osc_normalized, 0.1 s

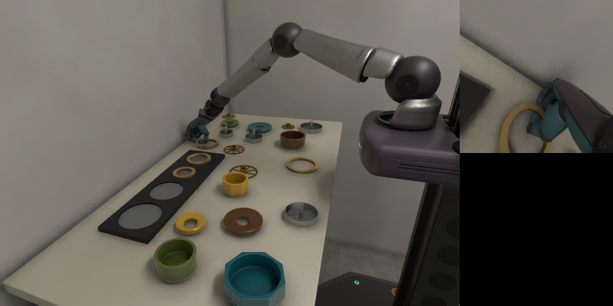R 771 -176 -3, 0 0 -100, 100 -6 0, 12, tips 18 28 106, 18 66 108, 6 44 74, -10 40 66, -21 39 60. Base. Camera 191 835 490, 36 -83 -42, -93 -38 -5

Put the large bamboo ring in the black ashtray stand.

[0.000, 0.000, 0.000, 0.000, 0.000, 0.000, 0.78, 0.002, 0.012, -0.001, 0.004, -0.014, 0.005, 0.000, 0.000, 0.000, 0.000, 0.000, 0.000, 0.000, 0.000, 0.000, 0.000, 0.000, 0.000]
